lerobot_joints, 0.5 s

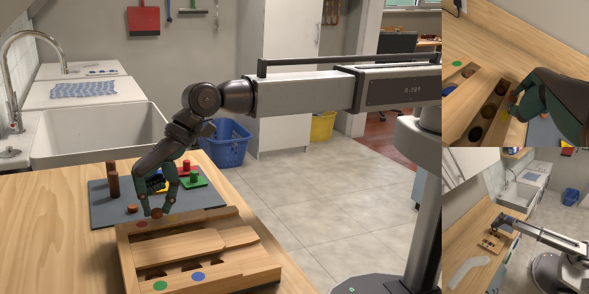R joints -7 91 217 14 -54 1, 846 161 953, -3 25 -97, 99 11 0, 3, tips 15 32 121, 15 66 123, 7 33 75, -8 29 68, -17 31 60. Torso joints 632. Base. Camera 874 807 1339, -21 -90 -38, -97 23 0
{"j1.pos": -6.8, "j2.pos": 90.9, "j3.pos": 217.3, "j4.pos": 14.4, "j5.pos": -53.7, "j6.pos": 0.7, "grip.pos": 3, "thumb_x.pos": 15.2, "thumb_y.pos": 31.9, "thumb_z.pos": 121.5, "index_x.pos": 15.2, "index_y.pos": 66.5, "index_z.pos": 122.7, "middle_x.pos": 6.8, "middle_y.pos": 32.9, "middle_z.pos": 74.9, "ring_x.pos": -7.9, "ring_y.pos": 28.7, "ring_z.pos": 68.4, "little_x.pos": -16.7, "little_y.pos": 30.7, "little_z.pos": 60.1, "t1.pos": 631.9, "forward.pos": 0.0, "left.pos": 0.0, "turn_left.pos": 0.0}

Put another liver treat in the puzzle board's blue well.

{"j1.pos": -16.3, "j2.pos": 90.8, "j3.pos": 205.9, "j4.pos": 7.3, "j5.pos": -51.7, "j6.pos": 12.4, "grip.pos": 0, "thumb_x.pos": 16.2, "thumb_y.pos": 40.8, "thumb_z.pos": 118.5, "index_x.pos": 16.3, "index_y.pos": 56.2, "index_z.pos": 120.7, "middle_x.pos": 6.8, "middle_y.pos": 32.9, "middle_z.pos": 70.9, "ring_x.pos": -7.8, "ring_y.pos": 28.6, "ring_z.pos": 63.3, "little_x.pos": -16.7, "little_y.pos": 30.7, "little_z.pos": 57.3, "t1.pos": 632.0, "forward.pos": -0.1, "left.pos": 0.0, "turn_left.pos": 0.0}
